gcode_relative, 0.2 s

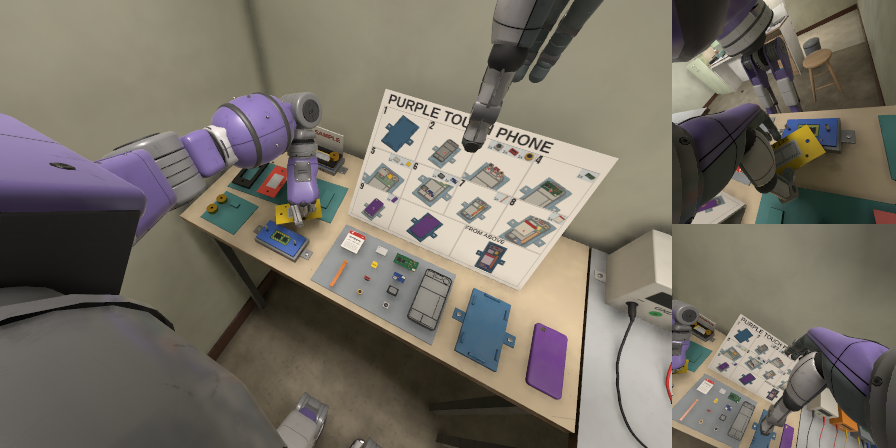R 354 32 458, 0 0 -100, 100 0 0, 96, tips 15 -12 123, 21 106 124, 4 106 125, -13 107 122. L 391 308 58, -2 6 -100, 79 61 2, 30, tips 16 -16 110, 16 -77 109, 6 -45 63, -10 -43 56. Base. Head 30 56. Camera 92 35 600, 48 28 -83, 50 -87 0

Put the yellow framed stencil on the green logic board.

T2 G91 G1 X-24.5 Y3.8 Z-0.9 A1.1 B0.4 C-14.7 S14.9
